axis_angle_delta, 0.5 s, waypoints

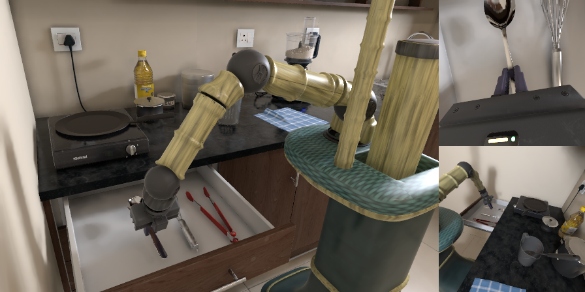R 147 600 53, 43 3 -90, 6 -100 0, 12. Camera -505 774 620, 78 -45 -43, -48 -88 4

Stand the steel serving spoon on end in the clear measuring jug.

position: 1.2 -2.2 15.9; rotation: -0.65 -0.14 0.75 14.8; gripper: 0.0
